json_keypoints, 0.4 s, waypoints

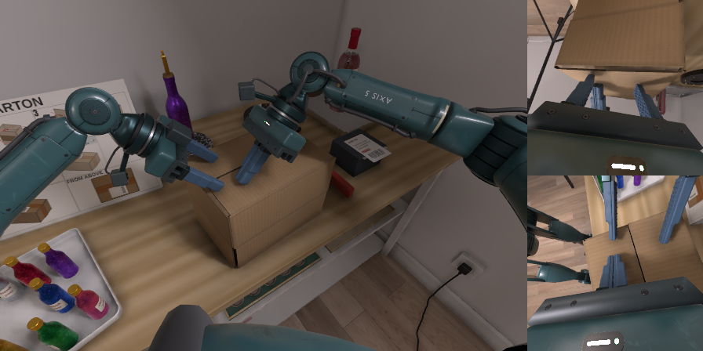R 449 -75 949, -20 62 -76, 95 30 -1, 0. L 480 -22 950, 0 -71 -71, 100 0 1, 71. Base. Head -15 44. Camera 107 -21 1282, 70 -19 -69, -26 -97 0
{"right": {"points": [473.4, -149.4, 1040.1, 439.8, -78.3, 949.0, 458.9, -72.3, 948.9]}, "left": {"points": [479.9, 63.2, 1034.9, 525.6, -22.1, 950.7, 434.9, -21.7, 949.9]}, "base": [0.0, 0.0, 0.000], "head": [-0.262, 0.767]}

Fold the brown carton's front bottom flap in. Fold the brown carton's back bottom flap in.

{"right": {"points": [474.0, -150.8, 1036.5, 438.4, -81.4, 944.5, 462.2, -73.9, 944.3]}, "left": {"points": [479.9, 63.1, 1024.0, 521.0, -23.2, 938.6, 431.1, -18.9, 938.4]}}
